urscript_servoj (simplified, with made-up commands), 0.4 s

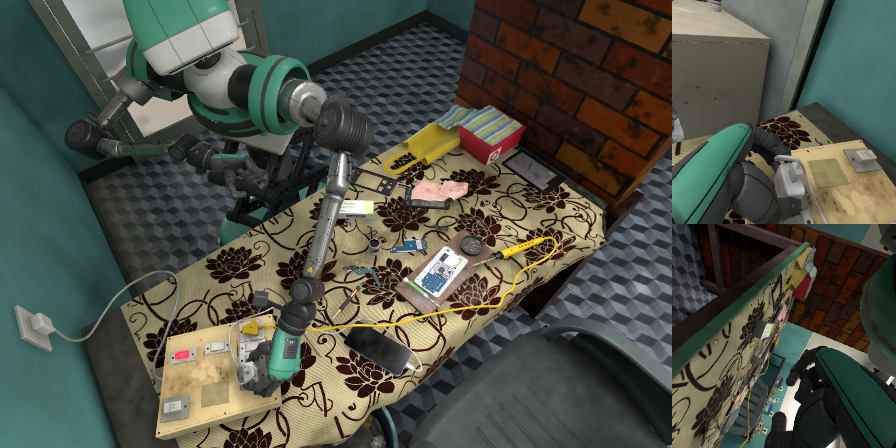R joints 83 25 -86 131 53 -28 -61, 299 209 129, 50 78 -37, -85 53 -2, 20, tips 17 22 107, 17 72 108, 6 44 74, -10 40 66, -21 40 59. L joints -33 125 10 79 32 9 153, 690 439 79, 44 -61 -67, -77 -63 7, 32, tips 11 -18 125, 25 -64 126, 5 -65 126, -10 -43 56, -22 -41 51. Torso joints 132. Camera 799 755 937, -50 -30 -81, -44 90 -7
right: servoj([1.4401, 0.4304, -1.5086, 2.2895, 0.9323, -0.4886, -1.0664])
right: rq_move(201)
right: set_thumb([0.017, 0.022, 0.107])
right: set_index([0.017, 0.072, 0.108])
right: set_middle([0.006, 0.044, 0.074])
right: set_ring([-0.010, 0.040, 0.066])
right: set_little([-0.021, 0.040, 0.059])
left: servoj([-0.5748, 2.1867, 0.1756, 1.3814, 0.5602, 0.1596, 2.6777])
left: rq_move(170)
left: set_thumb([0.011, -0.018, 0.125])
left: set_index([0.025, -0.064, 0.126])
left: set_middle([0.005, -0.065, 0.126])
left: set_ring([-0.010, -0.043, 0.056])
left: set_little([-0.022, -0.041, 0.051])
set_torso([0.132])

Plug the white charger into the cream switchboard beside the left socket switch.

right: servoj([1.4387, 0.4309, -1.5095, 2.2891, 0.9316, -0.4877, -1.0668])
right: set_thumb([0.017, 0.023, 0.107])
right: set_index([0.016, 0.072, 0.108])
right: set_middle([0.006, 0.044, 0.073])
left: servoj([-0.5768, 2.1892, 0.1760, 1.3798, 0.5623, 0.1594, 2.6793])
left: rq_move(210)
left: set_thumb([0.019, -0.065, 0.108])
left: set_index([0.020, -0.043, 0.118])
left: set_middle([0.005, -0.044, 0.116])
left: set_little([-0.022, -0.042, 0.052])
